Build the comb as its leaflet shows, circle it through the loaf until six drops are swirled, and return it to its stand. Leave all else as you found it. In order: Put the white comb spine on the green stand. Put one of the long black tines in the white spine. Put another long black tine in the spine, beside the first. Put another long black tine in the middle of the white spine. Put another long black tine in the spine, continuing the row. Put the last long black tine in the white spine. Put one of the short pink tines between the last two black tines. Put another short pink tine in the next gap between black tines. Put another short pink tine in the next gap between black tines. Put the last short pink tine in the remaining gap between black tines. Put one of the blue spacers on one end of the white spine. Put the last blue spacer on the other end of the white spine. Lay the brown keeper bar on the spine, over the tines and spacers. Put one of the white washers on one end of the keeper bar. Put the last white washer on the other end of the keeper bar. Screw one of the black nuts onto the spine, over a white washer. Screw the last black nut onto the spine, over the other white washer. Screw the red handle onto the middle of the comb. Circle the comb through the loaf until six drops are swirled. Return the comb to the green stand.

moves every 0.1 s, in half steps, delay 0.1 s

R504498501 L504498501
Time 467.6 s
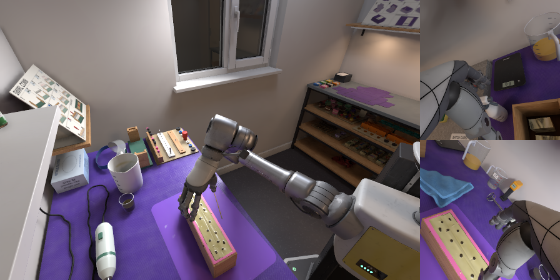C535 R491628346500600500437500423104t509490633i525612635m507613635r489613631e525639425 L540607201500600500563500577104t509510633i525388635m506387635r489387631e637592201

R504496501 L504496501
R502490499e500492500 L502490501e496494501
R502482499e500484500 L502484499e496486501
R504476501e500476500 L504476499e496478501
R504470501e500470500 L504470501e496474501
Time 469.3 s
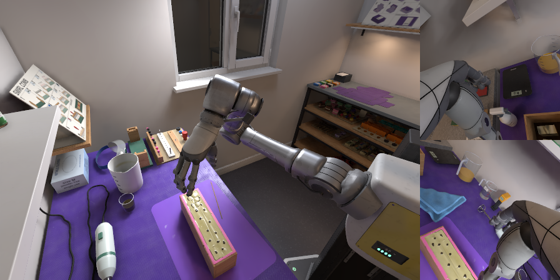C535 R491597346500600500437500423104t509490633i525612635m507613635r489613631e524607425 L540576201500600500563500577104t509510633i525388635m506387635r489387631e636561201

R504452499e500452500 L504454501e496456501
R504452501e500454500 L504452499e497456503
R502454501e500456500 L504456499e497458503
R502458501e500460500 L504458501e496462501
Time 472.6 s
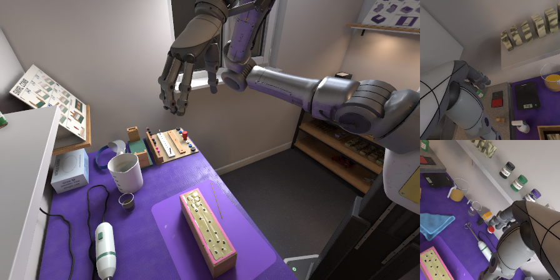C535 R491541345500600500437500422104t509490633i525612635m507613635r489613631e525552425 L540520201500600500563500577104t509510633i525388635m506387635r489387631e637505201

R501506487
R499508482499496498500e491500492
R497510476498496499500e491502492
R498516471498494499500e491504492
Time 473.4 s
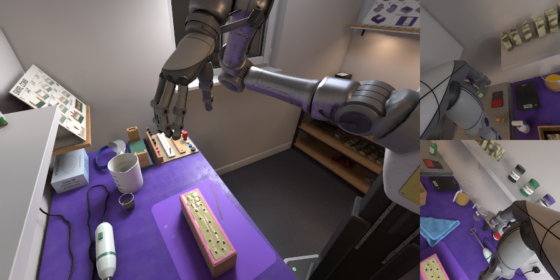C535 R489549333504600499443501418104t509490633i525612635m507613635r489613631e521552422 L540520201500600500563500578104t509510633i525388635m506387635r489387631e637505201

R498538449497490497500e485500484
R499540446495490497500e484500482
R501544446495490495500e484502482
R503548445495490495500e484502482
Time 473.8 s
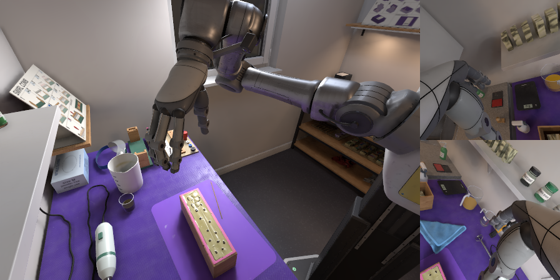C535 R488558321507600498450501413104t509490633i525612635m507613635r489613631e518551418 L540520201500600500563500577104t509510633i525388635m506387635r489387631e637505201

R504552443495490495500e484500482
R508558441495488495500e484498480
R511562443495488495500e484500480
R514564446495488495500e483500478
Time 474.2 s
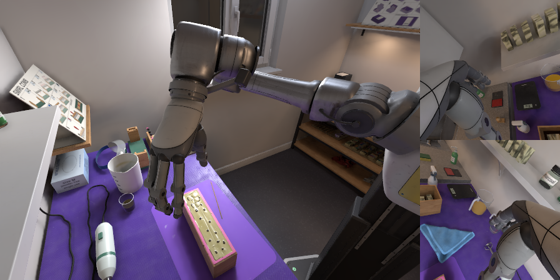C535 R489571308512599496458502409104t509490633i525612635m507613635r489613631e515550414 L540520201500600500563500577104t509510633i525388635m506387635r489387631e637505201

R517570449495488495500
R520572453495490495500
R521576457494490493500e486496481
R523578462494490493500e486498479
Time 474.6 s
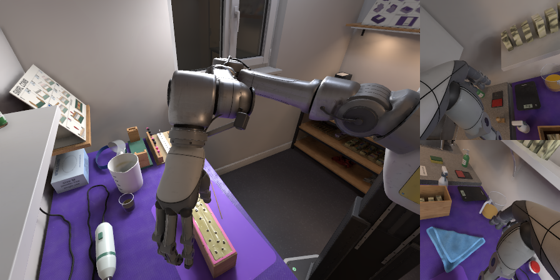C535 R492587298517598495466501406104t509490633i525612635m507613635r489613631e511549410 L540520201500600500563500578104t509510633i525388635m506387635r489387631e637505201

R525580470494490493500e489494482
R527580478494490493500e489496482
R520576484491490498500e492490486
R502564487488488508500e492482488
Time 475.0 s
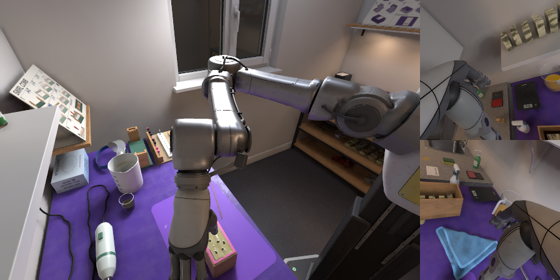C535 R496605292521598493474499404104t509490633i525612635m507613635r489613631e509546406 L540520201500600500563500577104t509510633i525388635m506387635r489387631e637505201

R486552494484488515500e497470488
R482536501481492514500e500458494
R491522513478500504500e508450500
R503508524474510491500e516440504
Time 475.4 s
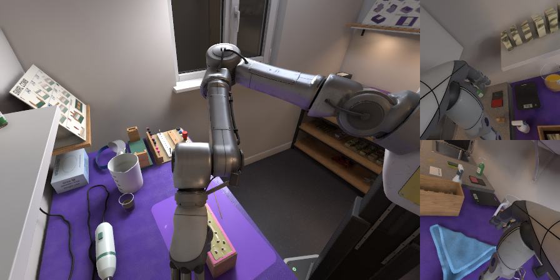C535 R493614291515597482479485403104t509490633i525612635m507613635r489613631e510537405 L539520201500600500563500578104t509510633i525388635m506387635r489387631e637505201

R508500537472518483500e522440510
R507486546469520480500e527444513
R508472550465518481500
R501450533458502499500
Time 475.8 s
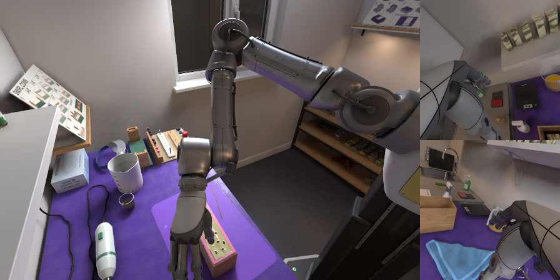C535 R493610300523587457464467413104t509490633i525612635m507613635r489613631e517523408 L540520201500600500563500577104t509510633i525388635m506387635r489387631e637505201

R508432500456474527500
R526432476459450547500
R545444468463440552500
R562460478469434551500
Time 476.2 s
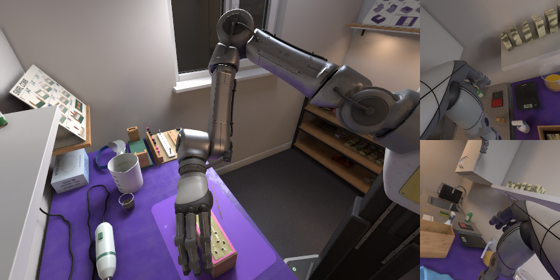C535 R497596296516577438503437423104t509490633i525612635m506613635r489613631e517522409 L540520201500600500563500577104t509510633i525388635m506387635r489387631e637505201

R574476496474432547500
R581492514479430541500
R583508530484428538500e479532485
R580524546490426536500e478526481
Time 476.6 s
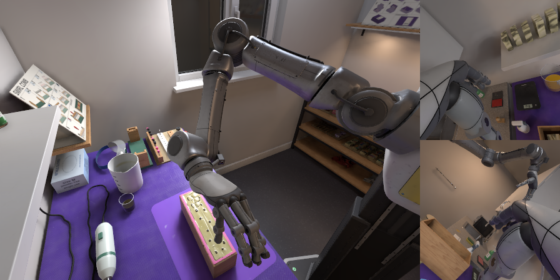C535 R513594299523572435556436448104t509490633i525612635m506613635r489613631e515526408 L540520201500600500563500577104t509510633i525388635m506387635r489387631e637505201

R577536559493420535500e474524476
R562546565499424534500
R544550566501428533500
R526548563502428535500
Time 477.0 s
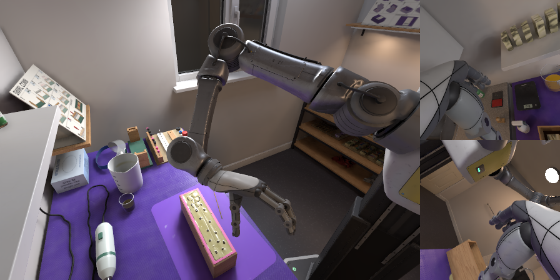C535 R526603313536578449588454492104t509490633i525612635m506613635r489613631e511530405 L540520201500600500563500577104t509510633i525388635m506387635r489387631e637505201

R510544555502432535500e473514464
R497542547502434535500e473510462
R482536540502436537500e474506462
R469534538502440537500e477506463
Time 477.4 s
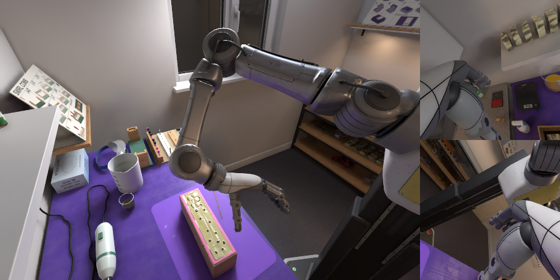C535 R526613325535587466590478537104t509490633i525612635m506613635r489613631e507531399 L540520201500600500563500577104t509510633i525388635m506387635r489387631e637505201

R462528534504444534500e479502462
R454522530507448531500e481496462
R449516525509454531500e482500466
R446510522510458528500e484496465
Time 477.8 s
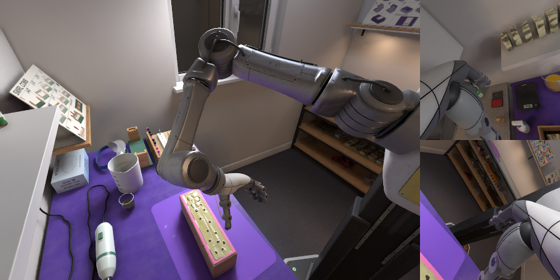C535 R515619334525595481573495568104t509490633i525612635m506613635r489613631e505530393 L540520201500600500563500577104t509510633i525388635m506387635r489387631e637505201

R447506519510464526500e486492466
R448502513509466524500
R451498510510470522500
R455496509510476520500
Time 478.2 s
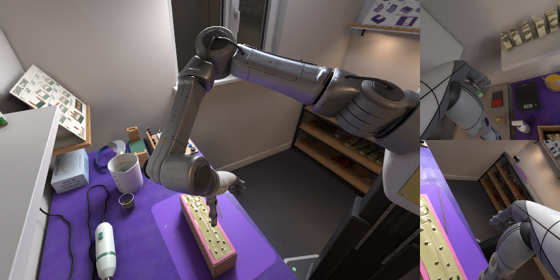C535 R503620338512599493554499584104t509490633i525612635m506613635r489613631e503529389 L540520201500600500563500577104t509510633i525388635m506387635r489387631e637505201

R462494505507480519500e491492477
R467492501506484515500
R475492499506486513500
R482494501503490510500
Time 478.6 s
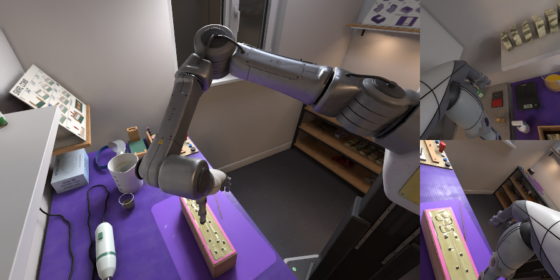C535 R495619340503600499543499590104t509490633i525612635m506613635r489613631e502527386 L540520201500600500563500577104t509510633i525388635m506387635r489387631e637505201

R490496501502494506500
R498496501 L504498501
hold
R504498499501500502500
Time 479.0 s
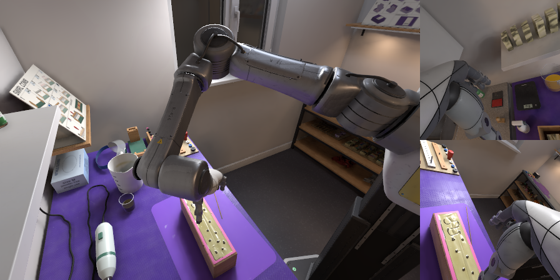C535 R493618340501600500541500591104t509490633i525612635m506613635r489613631e502527386 L540520201500600500563500577104t509510633i525388635m506387635r489387631e637505201

hold
hold
B499498500
B497494499
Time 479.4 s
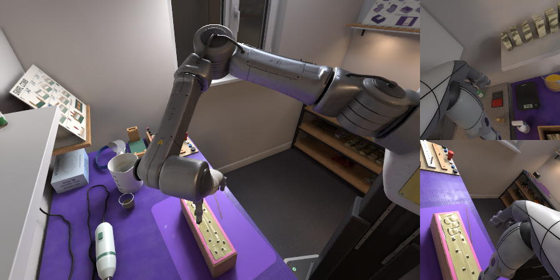C535 R493618340500600500541500591104t509490633i525612635m506613635r489613631e502527386 L540520201500600500563500577104t509510633i525388635m506387635r489387631e637505201

B495489498
B492483497
B489477496
B487472496
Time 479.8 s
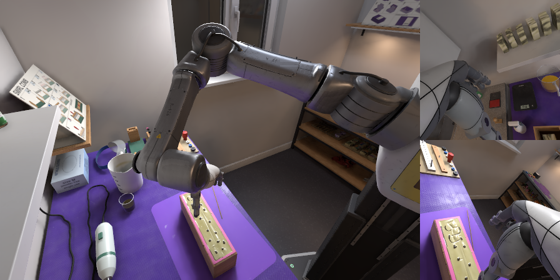C535 R490618348500600500542500591104t509490633i525612635m506613635r489613631e499527395 L535520208500600500564500577104t509510633i525388635m506387635r489387631e632505208

B485467495
B482462494
B480458493
B479454493
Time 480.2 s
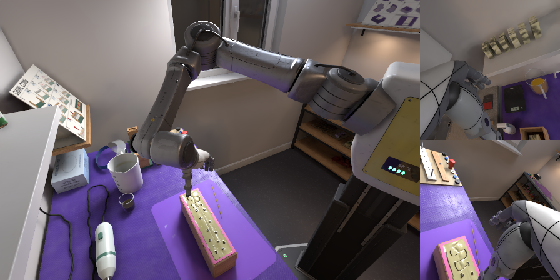C535 R483618367500600500543500590104t509490633i525612635m506613635r489613631e492527413 L525520227500600500565500576104t509510633i525388635m506387635r489387631e622505225

B477451492
B475447491
B474445491
B473442491
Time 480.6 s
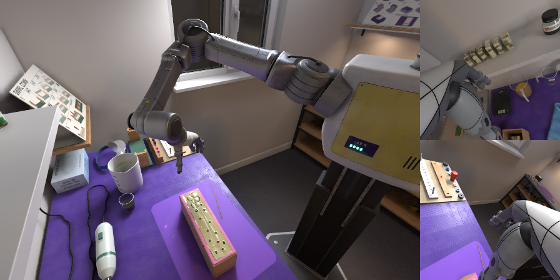C535 R473618394500600500546500589104t509490633i525612635m506613635r489613631e484527440 L512520253500600500567500574104t509510633i525388635m506387635r489387631e609505248

B472440491
B471440490
B471439490
B471438490
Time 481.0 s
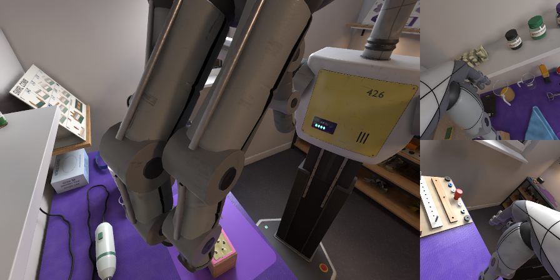C535 R463618426500600500548500588104t509490633i525612635m506613635r489613631e475527471 L497520283500600500569500572104t509510633i525388635m506387635r489387631e594505275

B471438490
B471439490
B471440491
B472442491
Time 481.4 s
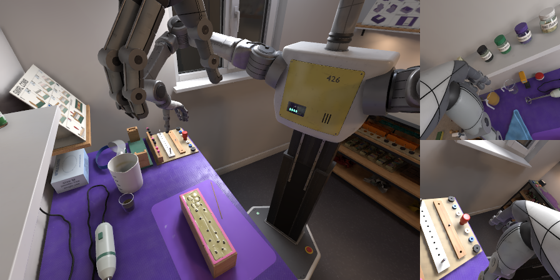C535 R453619458500600500551500586104t509490633i525612635m506613635r489613631e466527502 L483520314500600500571500570104t509510633i525388635m506387635r489387631e580505304

B474444491
B476447491
B476450492
B478454493
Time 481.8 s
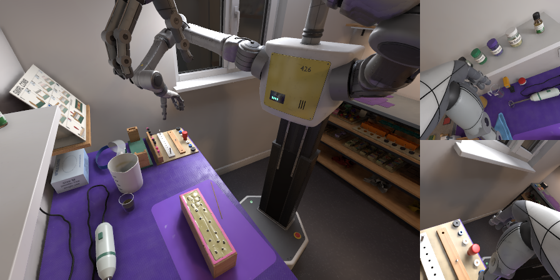C535 R445619486500600500553500585104t509490633i525612635m506613635r489613631e460527530 L472520342500600500573500568104t509510633i525388635m506387635r489387631e569505329

B480458493
B482462494
B484466495
B487471495
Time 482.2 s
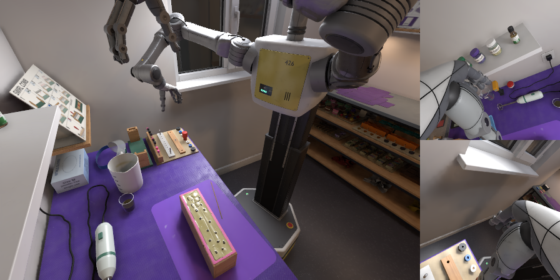C535 R440618507500600500554500584104t509490633i525612635m506613635r489613631e455527551 L465520362500600500574500567104t509510633i525388635m506387635r489387631e561505347

B489477496
B492482497
B495488498
B497493499
